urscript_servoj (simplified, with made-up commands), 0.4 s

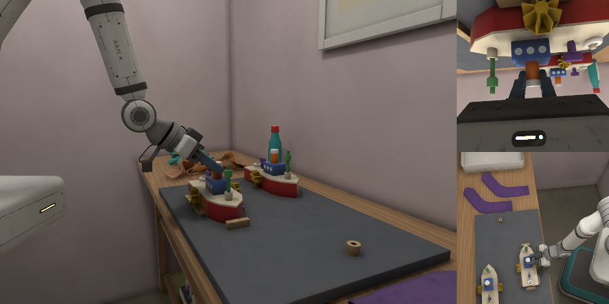R joints -32 28 138 5 -39 -1, 512 265 128, 70 37 -61, -47 88 0, 24. Torso joints 510. Camera 612 -436 290, -10 98 -17, 100 9 -2
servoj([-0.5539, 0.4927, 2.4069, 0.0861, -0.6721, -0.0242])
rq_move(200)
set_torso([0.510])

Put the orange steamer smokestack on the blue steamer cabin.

servoj([-0.5539, 0.4960, 2.4076, 0.0856, -0.6767, -0.0237])
rq_move(170)
